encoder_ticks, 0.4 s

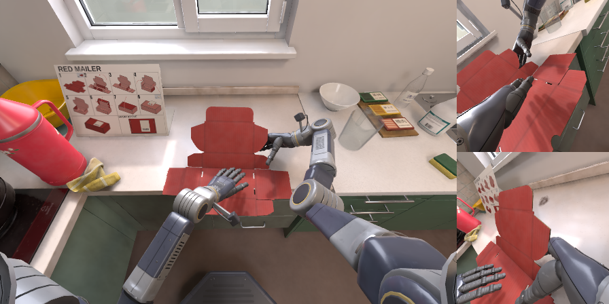R joints 3 49 33 35 29 -95 -19, 565 -122 865, -51 71 -48, 86 41 -31, 96, tips 15 -13 123, 21 105 124, 4 107 125, -12 107 122, -28 105 102. L joints -23 -5 -5 105 4 -56 -2, 407 -2 817, 9 -11 -99, -86 50 -13, 29, tips 57 -104 74, 26 -143 97, 4 -153 102, -18 -145 97, -40 -123 85. Torso joints 612. Base. Head 0 52. Camera 108 0 1466, 61 0 -79, 0 -100 0
2077,2603,2424,2449,2376,965,1834,96,15,-13,123,21,105,124,4,107,125,-12,107,122,-28,105,102,1784,1995,1989,3239,2093,1416,2024,29,57,-104,74,26,-143,97,4,-153,102,-18,-145,97,-40,-123,85,612,0,0,2048,2048,2640

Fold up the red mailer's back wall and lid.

2075,2603,2424,2450,2376,965,1835,96,15,-12,123,21,105,125,4,106,125,-12,107,122,-28,105,102,1823,1947,2076,3195,2410,1490,1632,29,55,-104,74,27,-143,97,4,-152,103,-18,-145,97,-40,-123,85,612,0,0,2048,2047,2640
